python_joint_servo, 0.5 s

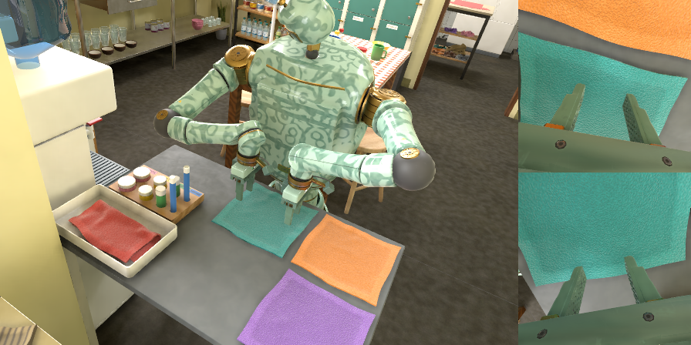R joints 71 24 -82 130 110 -130 58, 328 -58 61, 0 1 -100, 100 -1 0, 50. L joints 107 31 -118 135 -130 83 -7, 333 116 59, 0 1 -100, 100 1 0, 49. Torso joints 230. Base. Camera 1160 386 816, -73 -35 -58, -50 86 11
right.servo_j([1.236, 0.419, -1.431, 2.262, 1.928, -2.266, 1.006])
right.gripper.move(0.050)
left.servo_j([1.873, 0.538, -2.055, 2.361, -2.265, 1.446, -0.122])
left.gripper.move(0.049)
torso.move(0.230)
base.move(0.000, 0.000, 0.000)

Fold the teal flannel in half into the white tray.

right.servo_j([1.103, 0.427, -1.422, 2.219, 1.783, -2.260, 0.922])
left.servo_j([1.791, 0.519, -2.105, 2.304, -2.343, 1.403, -0.105])
